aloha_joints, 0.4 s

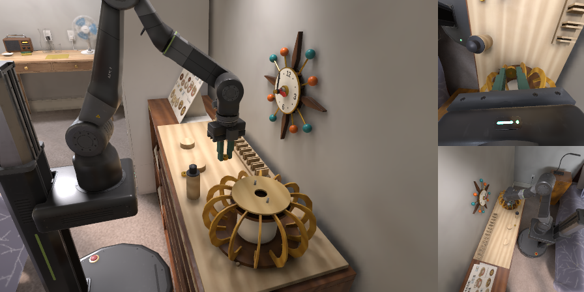R joints 12 27 97 1 57 -113, 462 -147 189, 0 1 -100, 98 19 0, 22. Torso joints 469. Base. Camera 196 -855 655, 28 82 -49, 95 -31 4
[0.203, 0.473, 1.684, 0.010, 0.988, -1.966, 0.20, 0.469, 0.000, 0.000, 0.000]

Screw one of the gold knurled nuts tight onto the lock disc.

[0.418, 0.567, 1.444, 0.003, 1.128, -2.454, 0.00, 0.469, 0.000, 0.000, 0.000]
